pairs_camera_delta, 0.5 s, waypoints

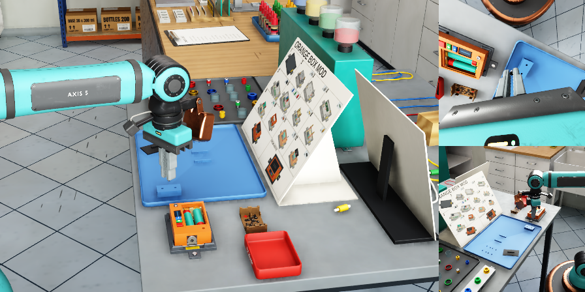R -114 60 1376, -1 89 46, -72 -33 61, 8. Camera 756, 1 -89 -45

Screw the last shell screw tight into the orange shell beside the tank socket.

position x=+28 y=+24 z=-46 rotation rx=+0.2 ry=-37.3 rz=-19.1 grip=-7
